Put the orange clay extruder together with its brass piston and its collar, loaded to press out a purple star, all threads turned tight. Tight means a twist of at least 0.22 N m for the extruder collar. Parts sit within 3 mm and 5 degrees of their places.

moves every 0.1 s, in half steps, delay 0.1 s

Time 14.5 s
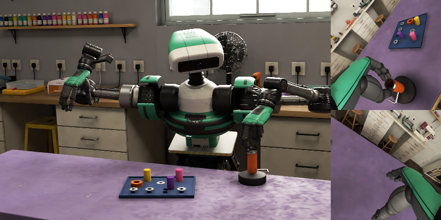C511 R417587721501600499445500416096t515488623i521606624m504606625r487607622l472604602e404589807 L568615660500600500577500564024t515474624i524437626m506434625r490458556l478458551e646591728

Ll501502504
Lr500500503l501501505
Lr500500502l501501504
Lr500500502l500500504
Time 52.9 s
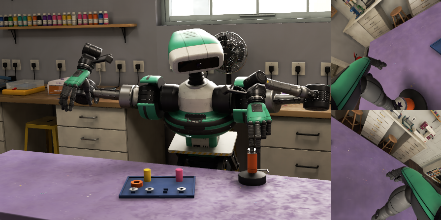C511 R416587721501600499445500416096t515488623i521606624m504606625r487607622l472604602e404589807 L567611647500600500508500600096t515513623i524396625m506394625r490460566l479461559e637586716

L496520501
L496512498
L498508497
L496508498
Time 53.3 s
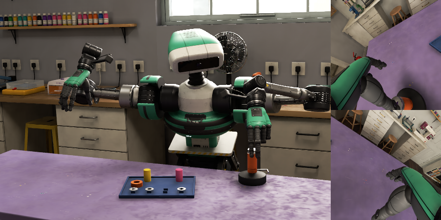C511 R416587721501600499445500416096t515488623i521606624m504606625r487607622l472604602e404589807 L567615647500600500508500600096t515513623i524396625m506394625r490460566l479461559e637588716

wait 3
L498504497
hold
L497504495
L497502495
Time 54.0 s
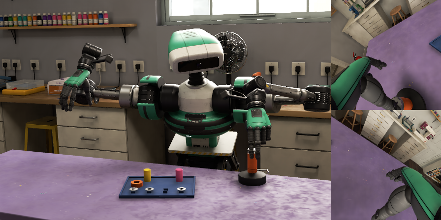C511 R416587721501600499445500416096t515488623i521606624m504606625r487607622l472604602e404589807 L567615647500600500508500600096t515513623i524396625m506394625r490460566l479461559e637588716

Lt501499500
hold
hold
Lt500499500
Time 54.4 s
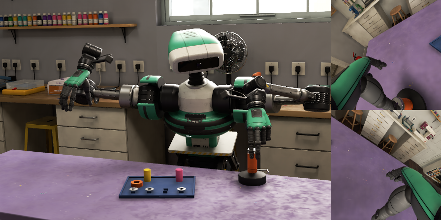C511 R416587721501600499445500416096t515488623i521606624m504606625r487607622l472604602e404589807 L567615647500600500508500600096t516512623i524396625m506394625r490460566l479461559e637588716

L498504497
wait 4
Lt500498500
Lt500497500
Lt500496500
hold
Lt500497501
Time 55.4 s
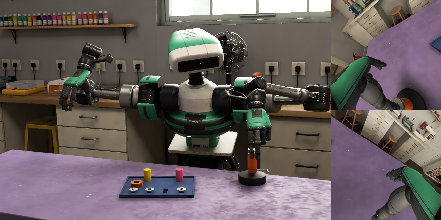C511 R416587721501600499445500416096t515488623i521606624m504606625r487607622l472604602e404589807 L567615647500600500508500600096t516510623i524396625m506394625r490460566l479461559e637588716

hold
hold
hold
hold
hold
Lt500499500
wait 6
Lt500499500
hold
hold
hold
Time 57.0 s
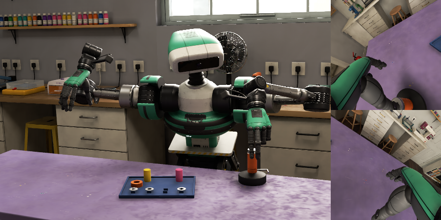C511 R416587721501600499445500416096t515488623i521606624m504606625r487607622l472604602e404589807 L567615647500600500508500600096t515508623i524396625m506394625r490460566l479461559e637588716

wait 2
L497498500
L497490500
L496476498t500502500
L498468497t500504500
L498468497
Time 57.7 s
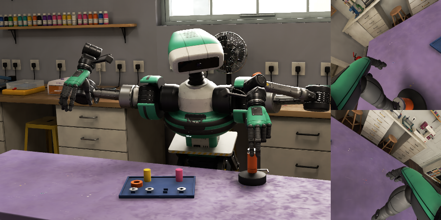C511 R416587721501600499445500416096t515488623i521606624m504606625r487607622l472604602e404589807 L567613647500600500508500600096t515508623i524396625m506394625r490460566l479461559e637587716

L496476498
L496488498t500501500
hold
hold
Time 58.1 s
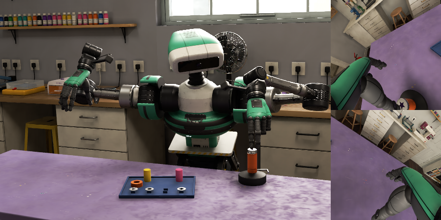C511 R416587721501600499445500416096t515488623i521606624m504606625r487607622l472604602e404589807 L567607647500600500508500600096t515512623i524396625m506394625r490460566l479461559e636586715

hold
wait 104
L496514505e518500519
L495526513
L494532516
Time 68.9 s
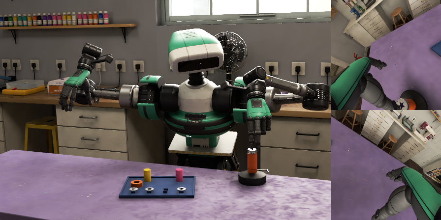C511 R416587721501600499445500416096t515488623i521606624m504606625r487607622l472604602e404589807 L567608647500600500508500600096t515512623i524396625m506394625r490460566l479461559e636585715

L493538515
L494530509
L497520502
L498510497
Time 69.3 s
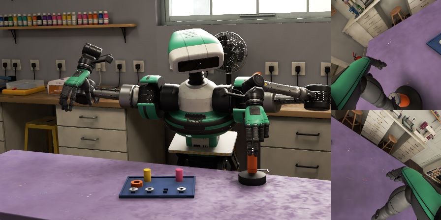C511 R416587721501600499445500416096t515488623i521606624m504606625r487607622l472604602e404589807 L566614650500600500508500600096t515512623i524396625m506394625r490460566l479461559e638587717

L498504494
L497502492
L497502492
L499502491
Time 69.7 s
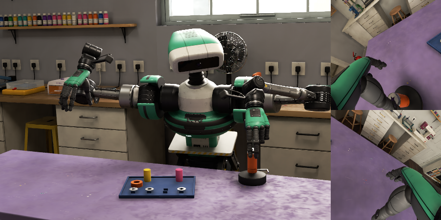C511 R416587721501600499445500416096t515488623i521606624m504606625r487607622l472604602e404589807 L566616650500600500508500600096t515512623i524396625m506394625r490460566l479461559e638587717

hold
hold
L498502497
L498496497
L496490498
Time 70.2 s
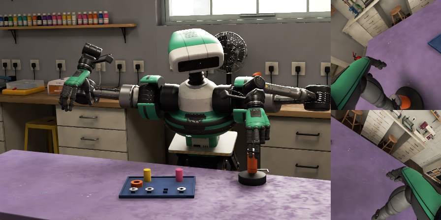C511 R416587721501600499445500416096t515488623i521606624m504606625r487607622l472604602e404589807 L567615649500600500508500600096t515512623i524396625m506394625r490460566l479461559e638587717

L496478498
L497470500
L497472500
L496480498
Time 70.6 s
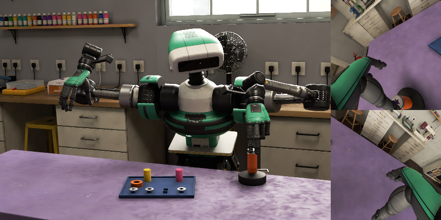C511 R416587721501600499445500416096t515488623i521606624m504606625r487607622l472604602e404589807 L567611649500600500508500600096t515512623i524396625m506394625r490460566l479461559e637586716

L498490497
hold
hold
hold
hold
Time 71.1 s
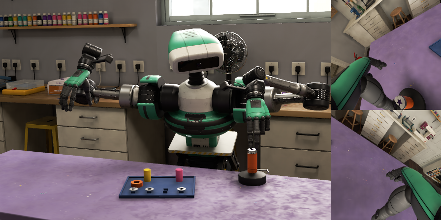C511 R416587721501600499445500416096t515488623i521606624m504606625r487607622l472604602e404589807 L567608649500600500508500600096t515512623i524396625m506394625r490460566l479461559e636585715

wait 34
L494496499t500490501i500504500m500505500
L489490498t500484501i500510500m500510500
L468490500500498500500t500484501i500511500m500512500
L445494502500496500500t500486500m500512500
L421502502502492499500t500487500i500507499m500512500e467480470
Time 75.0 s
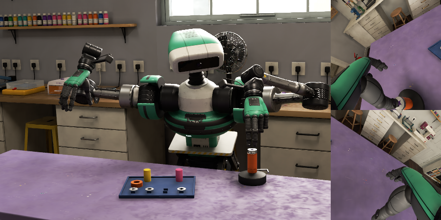C511 R417587721501600499445500416096t515488623i521606624m504606625r487607622l472604602e404589807 L564606649499600500508500600079t515498624i524406626m506403625r490460566l479461559e634584714

L405510503502488499500t500494500i500511500m500512500
L396514505499484498500t500499500i500506500m500507500
L393514504500484500500t500495500m500501500r500500499l500500499
L395514503500484500500t500498500i500502500m500502500r499500500l500501500e427480466
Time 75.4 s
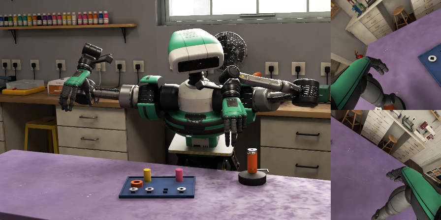C511 R416587721501600499445500416096t515488623i521606624m504606625r487607622l472604602e404589807 L545607650500600500499500600057t515489624i524416625m506416625r490460566l479461559e621580703

L396516505500482500500t500499500i500501500m500501500
L394514506500482500500t500496500i500504500m500505500r500500499l500500499
L394514506498484501500t500499500i500504500r501500500l500500501
L395514503498484501500t500496500i500502500m500502500r500500499l500499500
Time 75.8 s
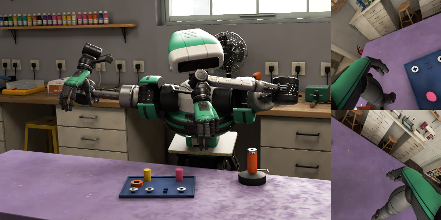C511 R416587721501600499445500416096t515488623i521606624m504606625r487607622l472604602e404589807 L523609652500600501486499599053t515486624i524418625m506418625r490460566l479461559e599576695

L395516503500484500500t500501500i500501500m500501500r500500501l500500501e409492496
L393516504500484500500
L394514506497482500500
L394518506498482501500
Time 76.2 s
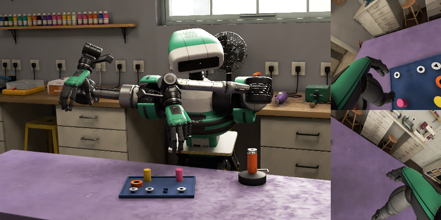C511 R416587721501600499445500416096t515488623i521606624m504606625r487607622l472604602e404589807 L500612653500600501474499596049t515484624i524420625m506421625r490460566l478461560e575575694

L395520503498484501500
L402532500500484500500
L412546500500486500500
L438556499498490501500e453520523
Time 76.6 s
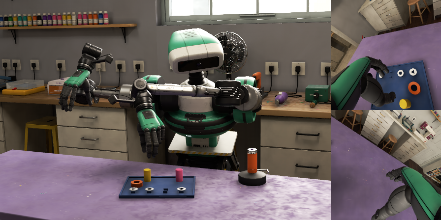C511 R416587721501600499445500416096t515488623i521606624m504606625r487607622l472604602e404589807 L479617655500600501461499592050t515485624i524420625m506421625r490460566l478461560e548579701

L468556496
L485544493498498501500
L492526496
L495514496
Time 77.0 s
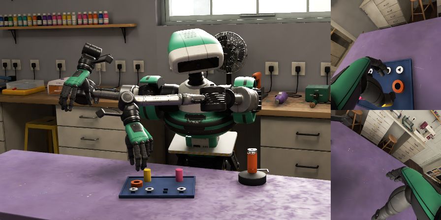C511 R416587721501600499445500416096t515488623i521606624m504606625r487607622l472604602e404589807 L471627655500600501457500590050t515485624i524420625m506421625r490460566l478461560e538584706

hold
hold
hold
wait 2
L493512497
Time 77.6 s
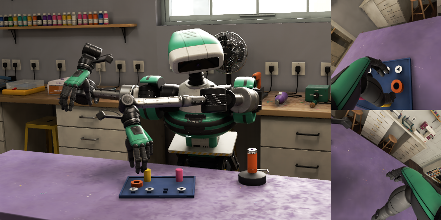C511 R416587721501600499445500416096t515488623i521606624m504606625r487607622l472604602e404589807 L471629655500600500457500590050t515485624i524420625m506421625r490460566l478461560e539585705

L493522497
L494538495
L494548495
L493548497
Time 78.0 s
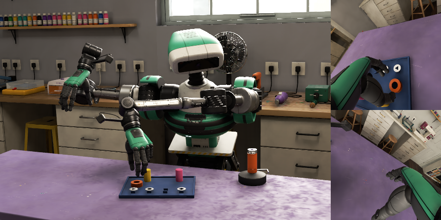C511 R416587721501600499445500416096t515488623i521606624m504606625r487607622l472604602e404589807 L471632655500600500457500590050t515485624i524420625m506421625r490460566l478461560e539587705

L493540497e520522483
L493530497
L493522497
hold
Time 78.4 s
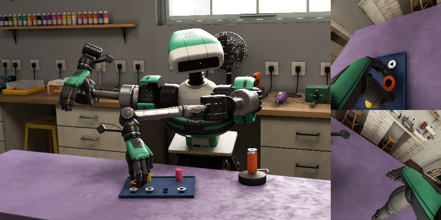C511 R416587721501600499445500416096t515488623i521606624m504606625r487607622l472604602e404589807 L471640655500600500456500590050t515485624i524420625m506421625r490460566l478461560e539592704

hold
L495504496
hold
hold
hold
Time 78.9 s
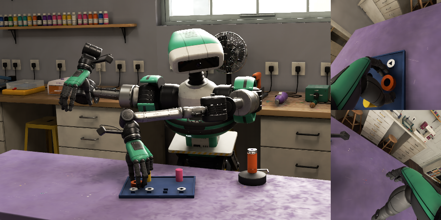C511 R416587721501600499445500416096t515488623i521606624m504606625r487607622l472604602e404589807 L470642655500600500457500590050t515485624i524420625m506421625r490460566l478461560e539592704

hold
L494504495
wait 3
Lt500495500i500505500m500505500
hold
Li500505500m500505500
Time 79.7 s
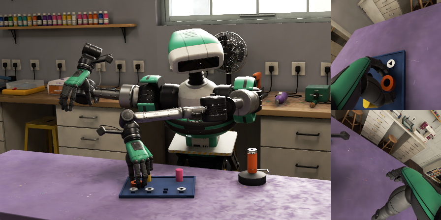C511 R416587721501600499445500416096t515488623i521606624m504606625r487607622l472604602e404589807 L470642655500600500456500590048t515485624i524421625m506422625r490460566l478461560e539592704

Lt500496500i500505500m501505500
Li500505500m501505500
Lt499497500i500505500m500505500
Lt499501500i500505500m499500500
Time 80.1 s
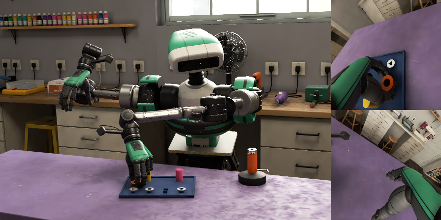C511 R416587721501600499445500416096t515488623i521606624m504606625r487607622l472604602e404589807 L470642655500600500456500590037t516480624i524428625m507428625r490460566l478461560e539592704

Li500505500m500499500
Lt500497499i500501499m500502499
Lt501490499i499502499m500505499r500500498l501500498
Lr500500497
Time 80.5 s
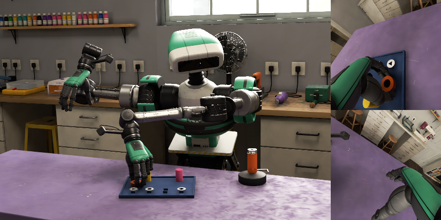C511 R416587721501600499445500416096t515488623i521606624m504606625r487607622l472604602e404589807 L470642655500600500456500590036t515481624i524431626m506428625r490460566l478461560e539592704

Lt501492499l501500497
L493500497t501492499i500504500m500505499r500500497l501500497
L493494497t501490498i500505499m500506498r500500497
L495482496r500500497l501500498
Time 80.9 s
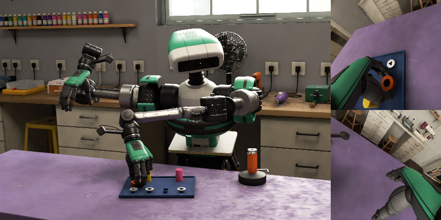C511 R416587721501600499445500416096t515488623i521606624m504606625r487607622l472604602e404589807 L470642655500600500456500590034t515479624i523430625m506429626r490460563l479461557e539592705

L495468496t501489498i499506499m500507498r500500497l500500498
L495446496t501488498l500500498
L497424495499496498500i499506499r500499497l500500498
L509414496499486498500l500499498
